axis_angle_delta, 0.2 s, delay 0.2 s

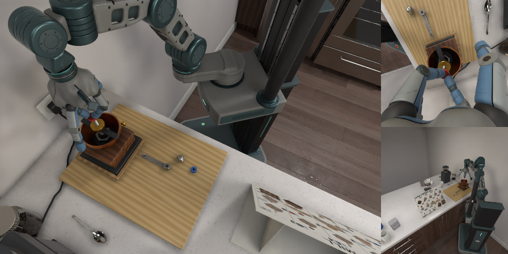R 549 233 1145, 0 0 -100, 96 -27 0, 5, tips 0 -12 156, 97 0 155, 0 12 156, -98 0 155. Base. Camera 377 648 1699, -13 -49 -87, -97 24 1

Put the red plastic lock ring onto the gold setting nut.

position: 0.0 0.0 -3.6; gripper: 0.0; thumb: 0.0 0.9 -0.4; index: 0.0 0.0 0.0; middle: 0.0 -1.4 -0.8; ring: 0.0 0.0 0.0
base: 0.0 0.0 0.0
